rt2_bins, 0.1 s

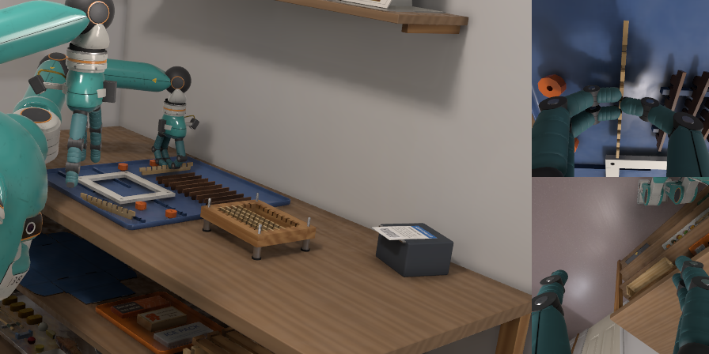R 292 -329 270, 0 0 -100, 0 100 0, 126, tips 0 -75 146, 12 74 147, -12 74 147. L 377 605 21, -1 0 -100, 64 -77 -1, 0, tips 0 9 129, 12 -7 130, -12 -7 130. Base. Camera 496 -1645 637, 6 96 -26, 99 -3 11

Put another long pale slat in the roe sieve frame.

0 128 128 128 128 128 128 0 128 128 128 128 128 128 128 128 128 129 126 137 128 128 132 255 128 128 128 128 128 128 128 128 128 128 128 128
